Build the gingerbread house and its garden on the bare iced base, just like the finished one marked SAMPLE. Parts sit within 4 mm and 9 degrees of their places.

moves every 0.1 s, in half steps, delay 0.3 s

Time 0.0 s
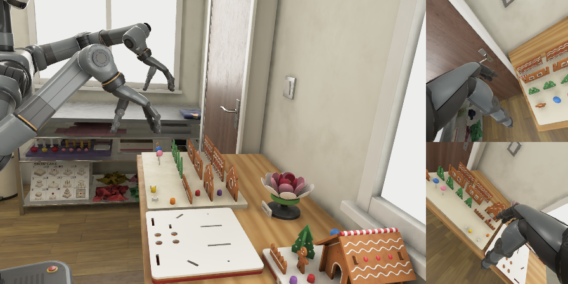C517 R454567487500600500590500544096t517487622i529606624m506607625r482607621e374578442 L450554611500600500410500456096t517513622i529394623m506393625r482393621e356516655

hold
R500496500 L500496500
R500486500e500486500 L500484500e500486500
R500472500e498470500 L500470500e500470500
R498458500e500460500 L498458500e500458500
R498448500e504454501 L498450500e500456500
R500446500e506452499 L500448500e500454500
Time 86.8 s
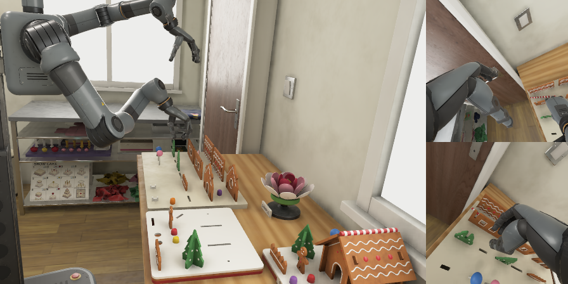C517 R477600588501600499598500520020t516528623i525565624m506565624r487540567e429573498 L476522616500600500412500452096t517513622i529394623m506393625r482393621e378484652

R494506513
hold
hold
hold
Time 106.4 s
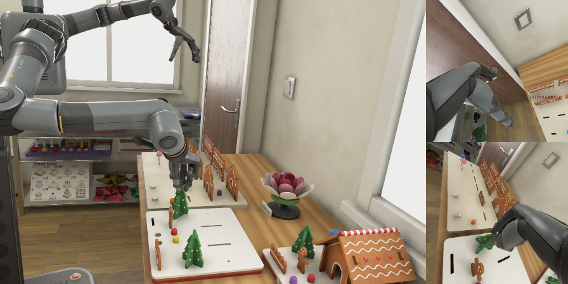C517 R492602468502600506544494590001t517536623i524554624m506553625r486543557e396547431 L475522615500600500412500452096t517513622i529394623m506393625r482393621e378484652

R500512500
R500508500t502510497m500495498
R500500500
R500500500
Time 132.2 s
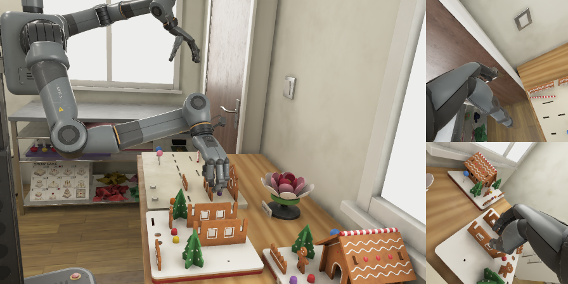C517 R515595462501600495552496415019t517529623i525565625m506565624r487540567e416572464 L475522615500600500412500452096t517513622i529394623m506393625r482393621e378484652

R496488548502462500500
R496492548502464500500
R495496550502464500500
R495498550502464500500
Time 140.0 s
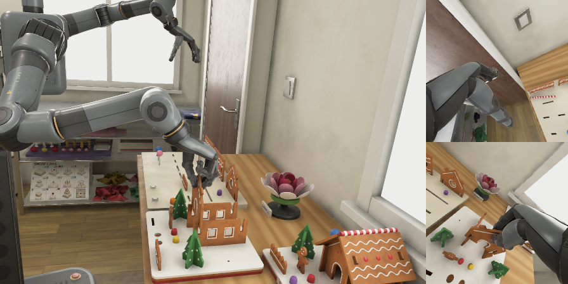C517 R504587443503600500596497527001t517537624i524555625m506555625r486542556e394559440 L476522615500600500412500452096t517513622i529394623m506393625r482393621e378484652

R500510500
R498510500
R500510502
R500510502
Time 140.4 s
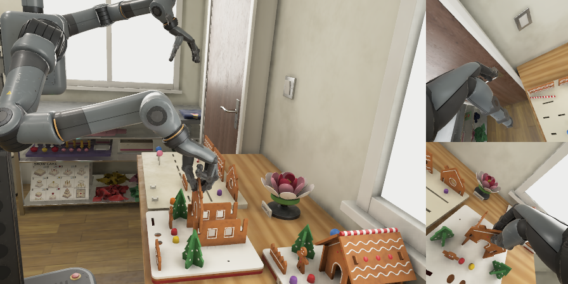C517 R504589443503600500596497527001t517537624i524555625m506555625r486542556e393560440 L476522615500600500412500452096t517513622i529394623m506393625r482393621e378484652

R500510500
R500510500
R500510500
R498510500
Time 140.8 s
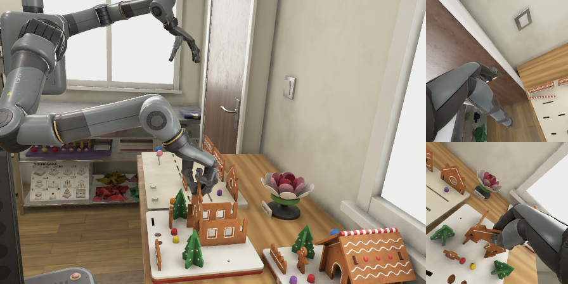C517 R504592443503600500596497527001t517537624i524555625m506555625r486542556e393560441 L476522615500600500412500452096t517513622i529394623m506393625r482393621e378484652

R498510500
R500510500
R500510500
R500510500
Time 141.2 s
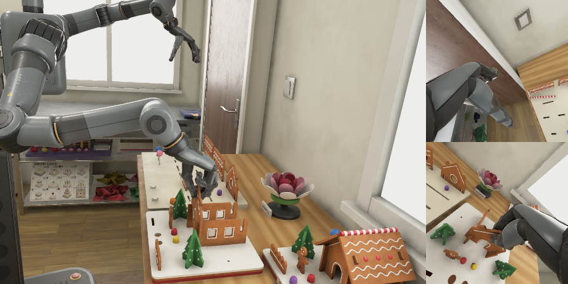C517 R504594443503600500596497527001t517537624i524555625m506555625r486542556e392561441 L476522615500600500412500452096t517513622i529394623m506393625r482393621e378484652

R500510500t503513496i499492497m500495498r500501500
R500510500
R498512500
R498510500
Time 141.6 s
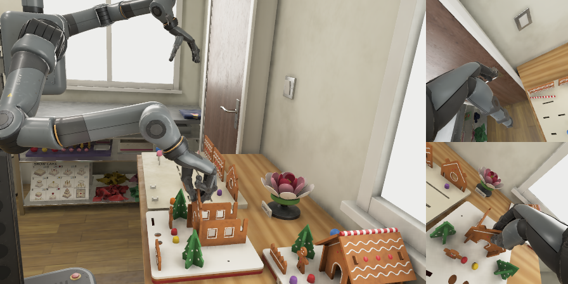C517 R504596443503600500596497527001t517537624i524555625m506555625r486542556e392561442 L476522615500600500412500452096t517513622i529394623m506393625r482393621e378484652

R500510500
R500510500
R500510500
hold
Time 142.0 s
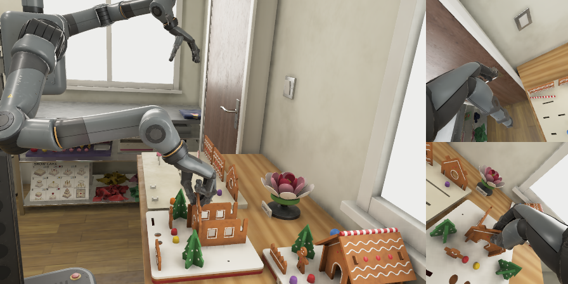C517 R504599443503600500596497527001t518537624i524555625m506555625r486543556e392562442 L476522615500600500412500452096t517513622i529394623m506393625r482393621e378484652

hold
hold
Rt501507498i500496499m500498499
R498498500t500501500i500499500m500499500
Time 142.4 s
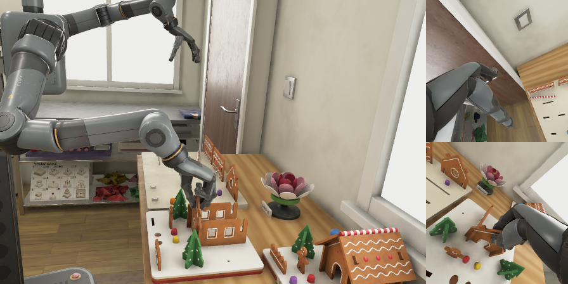C517 R504601443503600500596497527001t518537624i524555625m506555625r486543556e392563443 L476522615500600500412500452096t517513622i529394623m506393625r482393621e378484652

Rt500499500i500501500m500501500
R500496500t500498500i500501500m500502500
Rt500498500i500502500m500503500
Rt500498500i500503500m500503500
Rt500493499i501509499m500508499r500498504
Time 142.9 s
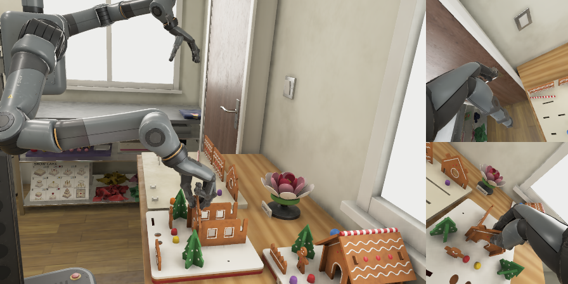C517 R504601443503600500596497527004t517535624i524556625m506556625r486543556e392562442 L476522615500600500412500452096t517513622i529394623m506393625r482393621e378484652

Rt500494499i501508499r500497506
Rm500505500r500497507
Ri500502500r500499506
R500498500r500500504
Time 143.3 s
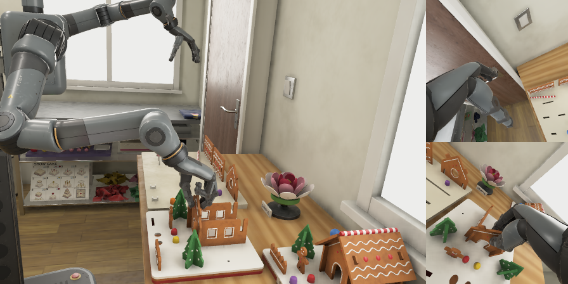C517 R504600443503600500596497527014t517531624i525562625m506562624r487542558e392562442 L476522615500600500412500452096t517513622i529394623m506393625r482393621e378484652

R500488500
R500472502500502500500r500500501
R501452508502510500500r500500501
R504436519502520502500t500497500i500503500m500504500
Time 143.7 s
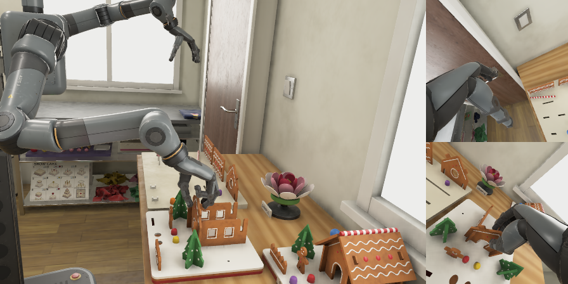C517 R504600443503600500596497527020t517528623i525566624m506565625r487540565e392562442 L476522615500600500412500452096t517513622i529394623m506393625r482393621e378484652

R509434538500528502500t500495500i500504500m500505500
R515440556500534500500i500504500
R518454573500536500500
R520468579500536502500
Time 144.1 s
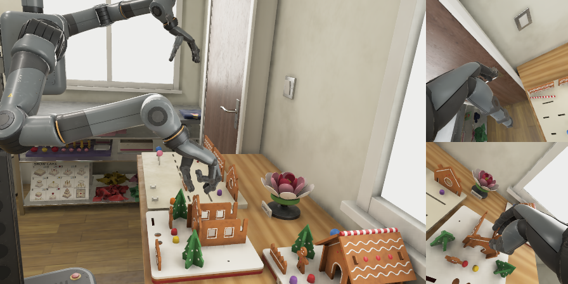C517 R505591445503600501598497519022t517528623i525566625m506566625r487540566e393561442 L476522615500600500412500452096t517513622i529394623m506393625r482393621e378484652

R521478584500536502500
R521484584500536500500
R521492586502536500500
R523500586502538500500
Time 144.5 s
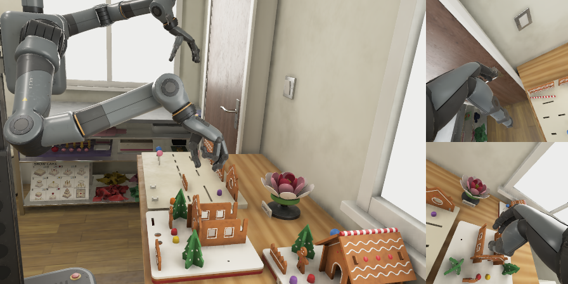C517 R509580462502600500599498489030t517523623i526570625m506570625r487540567e400564446 L475522616500600500412500452096t517513622i529394623m506393625r482393621e378484652

R523506586500538502500
R521514586500536502500
R519526581502536500500
R518538575502536500500
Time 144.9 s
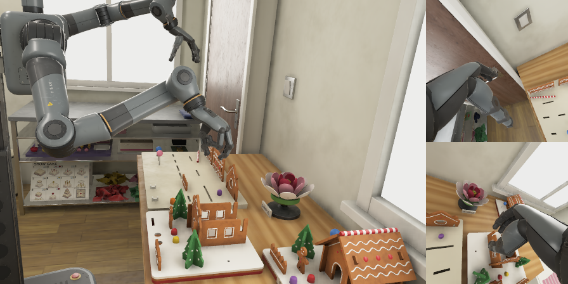C517 R514579481501600500592499461030t517523623i526570625m506570625r487540567e413567455 L475522615500600500412500452096t517513622i529394623m506393625r482393621e378484652

R515550567500536500500e534508561
R514562558500536500500
R512574544502534500500
R508580531502534502500
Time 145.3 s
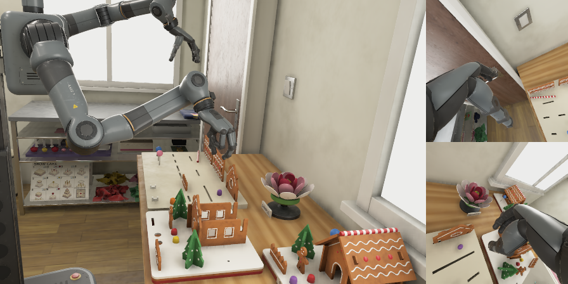C517 R518584496501600500580500440030t517523623i526570625m506570625r487540567e425570469 L476522616500600500412500452096t517513622i529394623m506393625r482393621e378484652

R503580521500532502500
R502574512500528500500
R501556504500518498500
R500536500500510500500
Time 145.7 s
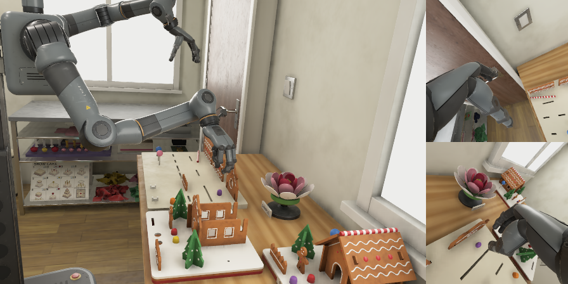C517 R521602507499600500559501419030t517523623i526570625m506570625r487540567e429572482 L476522616500600500412500452096t517513622i529394623m506393625r482393621e378484652

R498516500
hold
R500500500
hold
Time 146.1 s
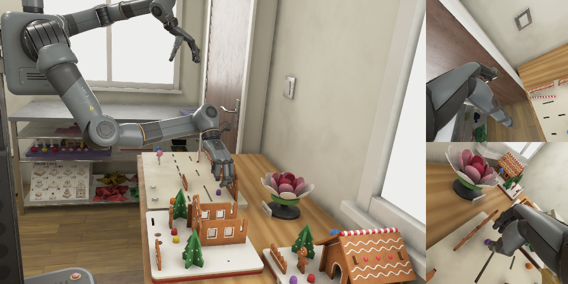C517 R521613508499600500548501412030t517523623i526570625m506570625r487540567e429573488 L476522615500600500412500452096t517513622i529394623m506393625r482393621e378484652

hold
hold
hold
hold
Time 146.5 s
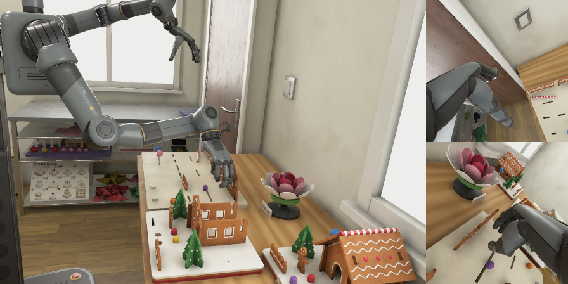C517 R521613508499600500548501412030t517523623i526570625m506570625r487540567e429573489 L476522615500600500412500452096t517513622i529394623m506393625r482393621e378484652

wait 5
R494490503500494498500
R485480508500486498500
R470482512500476500500e478508469
R457488518500468500500
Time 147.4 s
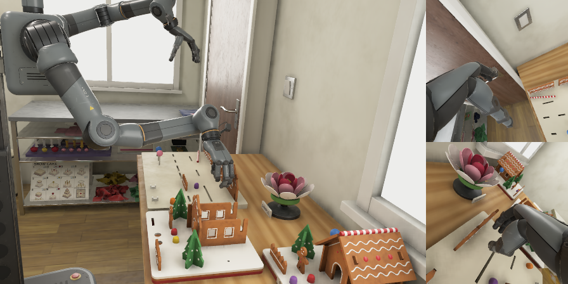C517 R521613508499600500549501413030t517523623i526570625m506570625r487540567e429573488 L476522615500600500412500452096t517513622i529394623m506393625r482393621e378484652

R451494522500464500500
R450498524500464500500
R452506524500464502500
R455512522500466502500
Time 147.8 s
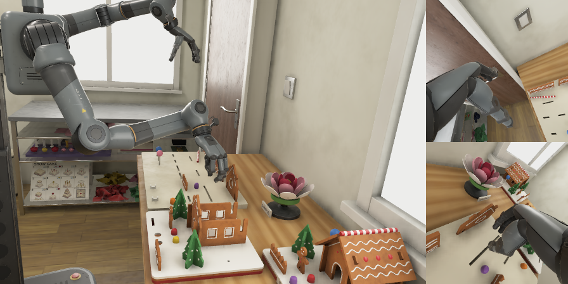C517 R514609512500600500565500424030t517523623i526570625m506570625r487540567e424575482 L476522615500600500412500452096t517513622i529394623m506393625r482393621e378484652

R468516516500474500500
R481518509500484500500
R491514505500492500500
hold
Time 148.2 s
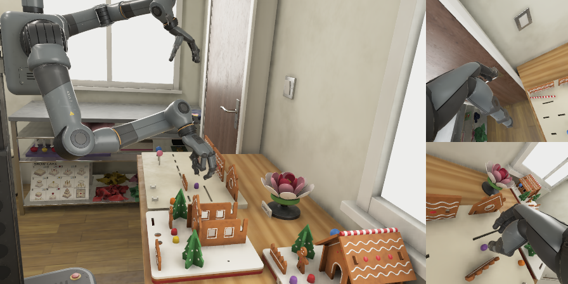C517 R504611517500600500583500444030t517523623i526570625m506570625r487540567e415577475 L476522616500600500412500452096t517513622i529394623m506393625r482393621e378484652

hold
hold
hold
R496508501
R493518505
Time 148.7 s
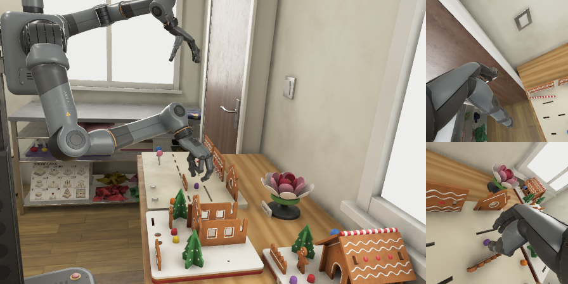C517 R503613517500600499586500448030t517523623i526570625m506570625r487540567e412577473 L476522616500600500412500452096t517513622i529394623m506393625r482393621e378484652

R493530505
R496536503t500502500i500498500m500497500
R498530502t500504500i500495500m500495500
R498520500m500495500e501498494
R500510500502498500500t500504500i500495500m500495500
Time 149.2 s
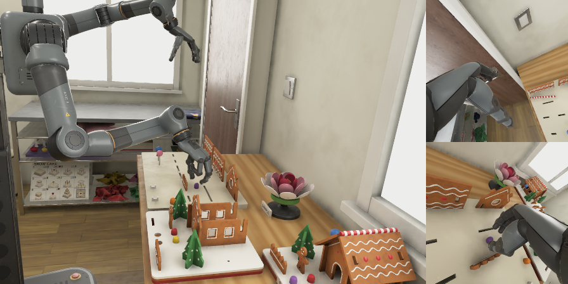C517 R501617518500600499585500448030t517523623i526570625m506570625r487540567e411578473 L475522615500600500412500452096t517513622i529394623m506393625r482393621e378484652

R500502500i500495500m500495500
Rt500503501i500495500m500495500
Rt500503501i500495500m500494500
Rt500504500i500495500m500494500
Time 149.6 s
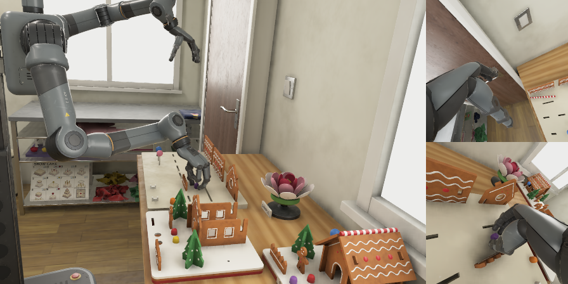C517 R501622518500600500586500449021t517527623i525565625m506564625r487540567e411578473 L476522615500600500412500452096t517513622i529394623m506393625r482393621e378484652

Rt500506500i500495500m500494500
Rt500506500i500495500m500494500
Rt500502499i500499499m500498499
Rt500506498i500497499m500497498r500500499
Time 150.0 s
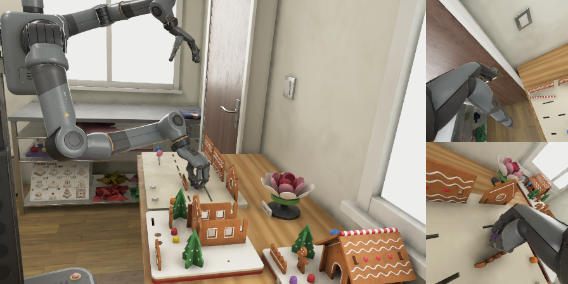C517 R501622518500600500586500449012t517530624i525560625m506559625r487540567e410578472 L475522616500600500412500452096t517513622i529394623m506393625r482393621e378484652

Rt501509497i500497498m500497497r500500497
R500498500
R500490498t501510498i500495499m500495498r500500497
R505480493t500509498r500500497
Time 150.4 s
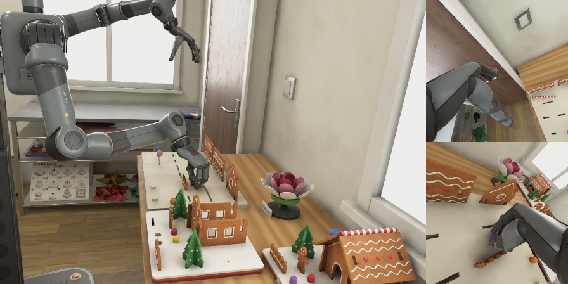C517 R501621518500600500586500449008t517532624i524557625m506555625r487540566e410578472 L475522615500600500412500452096t517513622i529394623m506393625r482393621e378484652

R518470474r500500497
R530464454
R539464433r500500497
R543464419
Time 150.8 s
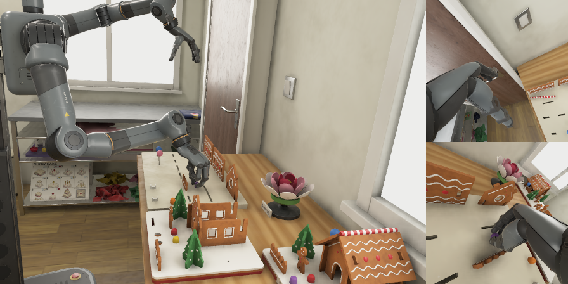C517 R501619518500600500586500449007t517533624i524557625m506556625r487540562e411577472 L476522616500600500412500452096t517513622i529394623m506393625r482393621e378484652

R540464411
R533466408498502500500r500501498e506476456
R523464406
R513462403
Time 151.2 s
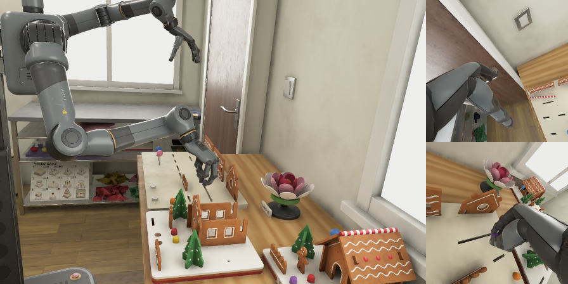C517 R509612504500600500586500449007t517533624i524557625m506555625r487540559e413574467 L476522616500600500412500452096t517513622i529394623m506393625r482393621e378484652

R497462403t501509497r500501499
R485460405
R470460409
R457462416
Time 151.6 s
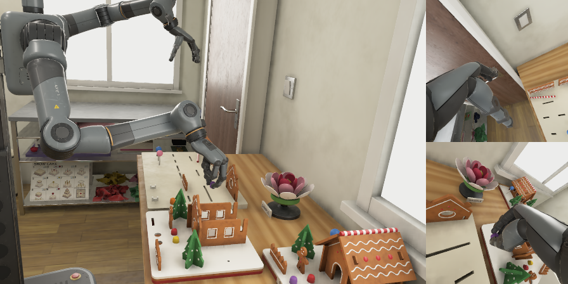C517 R515604483500600500585500448007t517533624i524557625m506555625r487541557e412569457 L476522615500600500412500452096t517513622i529394623m506393625r482393621e378484652

R444464422e437478457
R435466427
R428476434
R425492442
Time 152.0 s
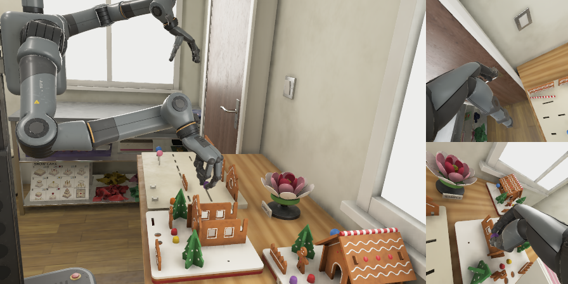C517 R510596465500600500586500448007t517533624i524557625m506555625r487542557e402566448 L476522615500600500412500452096t517513622i529394623m506393625r482393621e378484652

R430520452
R437550461
R451576473
R466592483500500502500
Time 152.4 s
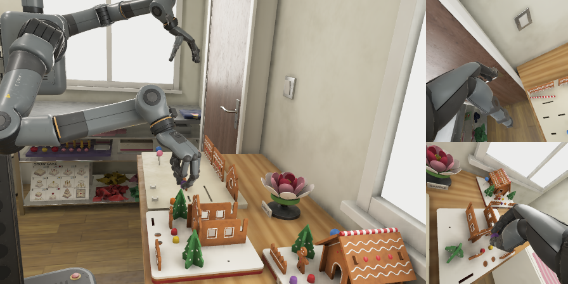C517 R495590450501600500586499448007t517533624i524557625m506555625r487542557e385562442 L476522615500600500412500452096t517513622i529394623m506393625r482393621e378484652

R481590489e474508517
R491580495e488508515
R496558499e494510513
R498536502
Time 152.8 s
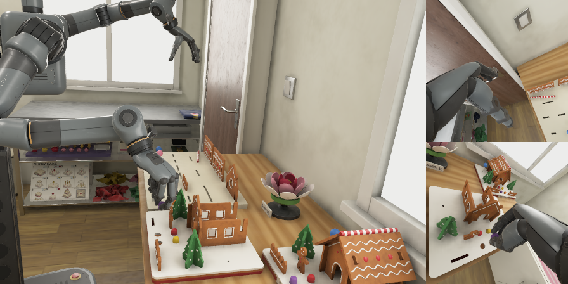C517 R482602442500600499586500448007t517533624i524557625m506555625r487542557e371563445 L475522615500600500412500452096t517513622i529394623m506393625r482393621e378484652

R498516500
hold
hold
hold
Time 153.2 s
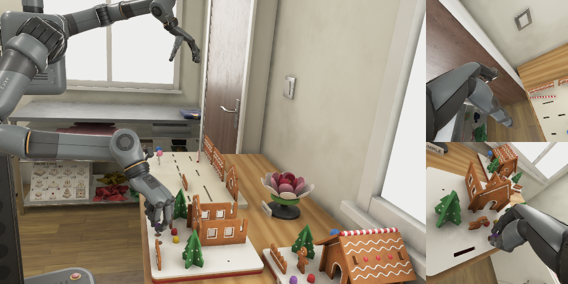C517 R480617441499600499586500448007t517533624i524557625m506555625r487542557e369564448 L476522615500600500412500452096t517513622i529394623m506393625r482393621e378484652

hold
R500502500
R500506500
R500508500
R500508500
R500508500
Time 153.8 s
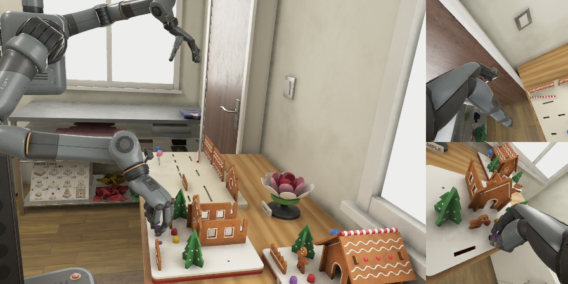C517 R480619441499600499586500448007t517533624i524557625m506555625r487542557e369565448 L476522615500600500412500452096t517513622i529394623m506393625r482393621e378484652

R500508500
R500506500
hold
hold
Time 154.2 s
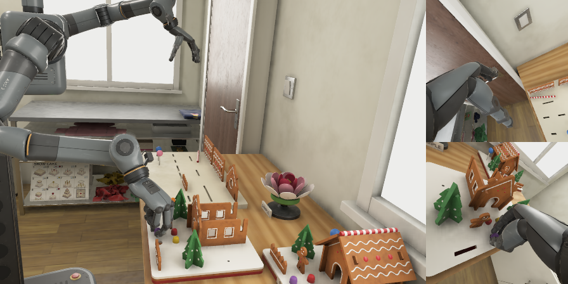C517 R480621441499600499586500448007t517533624i524557625m506555625r487542557e369565448 L476522615500600500412500452096t517513622i529394623m506393625r482393621e378484652

R500500500t501504499i500497499m500498499
R500498500t500501500i500499500m500499500
R500496500t500499500i500501500m500501500
Rt500499500i500502500m500502500
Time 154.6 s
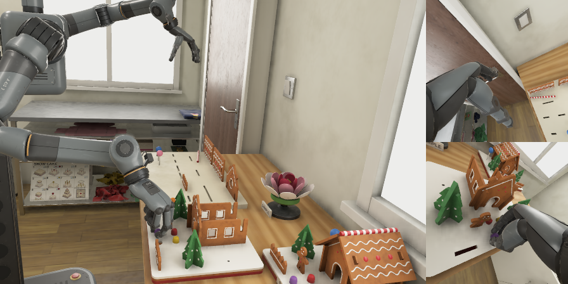C517 R480621441500600499586500448007t517533624i524557625m506555625r487542557e369565449 L475522615500600500412500452096t517513622i529394623m506393625r482393621e378484652

R500496500t500498500i500503500m500503500
Rt500497500i500503500m500503500
Rt500493500i501509500m500510500r500499504
Rt500496499i501507499m500508499r500498506
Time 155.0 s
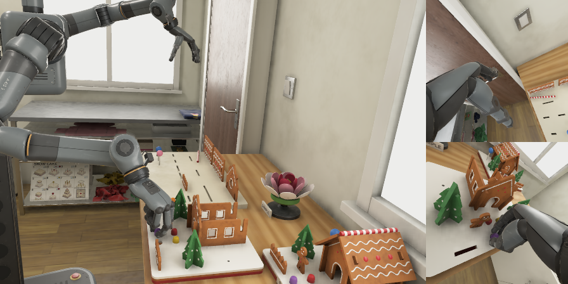C517 R480621441499600499586500448010t517531624i524558625m506557625r487542557e369565449 L476522615500600500412500452096t517513622i529394623m506393625r482393621e378484652

Rt500499499r500499507
Rt500501500r500500506
R500498500r500500504
R500488500
